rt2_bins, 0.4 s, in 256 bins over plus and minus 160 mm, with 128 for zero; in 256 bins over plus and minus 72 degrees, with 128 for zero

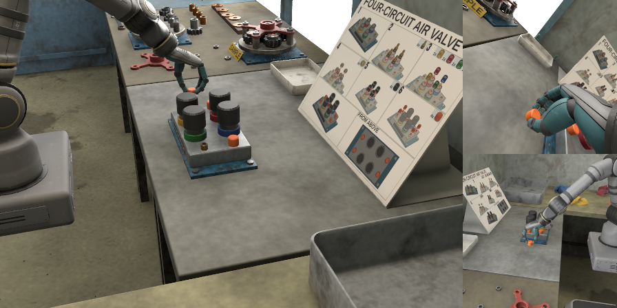R 482 204 49, 0 0 -100, 98 -19 1, 15, tips 13 26 104, 20 54 105, 5 53 105. Base. Camera 253 -1029 562, 22 84 -49, 96 -27 -2

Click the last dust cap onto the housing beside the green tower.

0 122 76 173 128 128 120 253 128 128 128 128 128 128 128 128 128 128 128 128
